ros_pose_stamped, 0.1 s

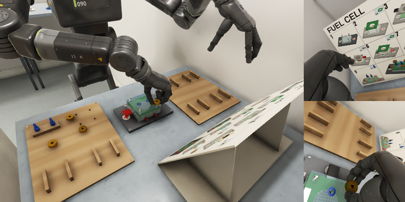R 517 34 60, 0 0 -100, 25 97 0, 17, tips 15 31 125, 24 62 126, 6 64 126, -10 40 63, -21 39 57. L 618 225 235, 0 -1 -100, -94 -33 0, 96, tips 15 12 123, 21 -106 124, 4 -106 125, -13 -107 122, -28 -105 102. Base. Camera 889 -249 446, -63 45 -64, 56 83 3
right_pose: {position: {x: 0.5171, y: 0.0343, z: 0.0600}, orientation: {x: -0.125, y: -0.992, z: 0.000, w: 0.001}}
right_gripper: {position: 0.0167}
right_thumb: {thumb_x: 0.0147, thumb_y: 0.0314, thumb_z: 0.1246}
right_index: {index_x: 0.0239, index_y: 0.0624, index_z: 0.1259}
right_middle: {middle_x: 0.0057, middle_y: 0.0638, middle_z: 0.1259}
right_ring: {ring_x: -0.0098, ring_y: 0.0401, ring_z: 0.0632}
right_little: {little_x: -0.0210, little_y: 0.0392, little_z: 0.0567}
left_pose: {position: {x: 0.6182, y: 0.2246, z: 0.2347}, orientation: {x: 0.817, y: -0.577, z: 0.001, w: 0.003}}
left_gripper: {position: 0.0960}
left_thumb: {thumb_x: 0.0151, thumb_y: 0.0120, thumb_z: 0.1231}
left_index: {index_x: 0.0214, index_y: -0.1060, index_z: 0.1241}
left_middle: {middle_x: 0.0039, middle_y: -0.1061, middle_z: 0.1249}
left_ring: {ring_x: -0.0131, ring_y: -0.1071, ring_z: 0.1216}
left_little: {little_x: -0.0280, little_y: -0.1045, little_z: 0.1021}
base: {forward: 0.0000, left: 0.0000, turn_left: 0.000}

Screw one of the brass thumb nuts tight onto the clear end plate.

right_pose: {position: {x: 0.5173, y: 0.0344, z: 0.0602}, orientation: {x: -0.298, y: -0.955, z: -0.002, w: 0.001}}
right_gripper: {position: 0.0014}
right_thumb: {thumb_x: 0.0167, thumb_y: 0.0486, thumb_z: 0.1188}
right_index: {index_x: 0.0221, index_y: 0.0525, index_z: 0.1223}
right_middle: {middle_x: 0.0054, middle_y: 0.0542, middle_z: 0.1215}
right_ring: {ring_x: -0.0099, ring_y: 0.0402, ring_z: 0.0611}
right_little: {little_x: -0.0200, little_y: 0.0402, little_z: 0.0547}
left_pose: {position: {x: 0.6183, y: 0.2248, z: 0.2348}, orientation: {x: 0.817, y: -0.577, z: 0.001, w: 0.003}}
left_thumb: {thumb_x: 0.0152, thumb_y: 0.0117, thumb_z: 0.1232}
left_index: {index_x: 0.0213, index_y: -0.1060, index_z: 0.1243}
left_ring: {ring_x: -0.0130, ring_y: -0.1062, ring_z: 0.1215}
left_little: {little_x: -0.0282, little_y: -0.1049, little_z: 0.1021}
base: {forward: 0.0000, left: -0.0001, turn_left: -0.001}
